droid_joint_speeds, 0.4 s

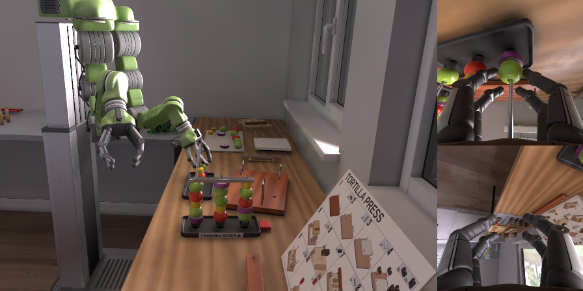R joints 63 -24 52 108 140 112 57, 273 -609 247, 26 -64 -72, 93 38 0, 44, tips 18 -30 147, 18 30 147, -18 30 146, -18 -30 147. L joints -48 7 4 103 131 104 86, 464 -128 76, 51 -16 -85, 29 96 0, 40, tips 19 28 147, 18 -29 147, -18 -18 144, -18 18 145. Torso joints 736. Base. Camera 537 -1549 585, -1 96 -29, 100 2 2

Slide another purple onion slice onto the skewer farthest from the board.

[0.00, 0.00, 0.00, 0.00, 0.00, 0.00, 0.00, 0.65, 0.000, 0.000, 0.000, 0.000, 0.000, 0.000, 0.000, 0.000, 0.000, 0.000, 0.000, 0.000, -0.13, -0.28, 0.15, 0.37, -0.23, 0.36, -0.13, 0.57, 0.000, 0.020, 0.000, 0.000, -0.011, 0.000, 0.000, -0.034, 0.005, 0.000, 0.034, 0.005, 0.000, 0.000, 0.000, 0.000]
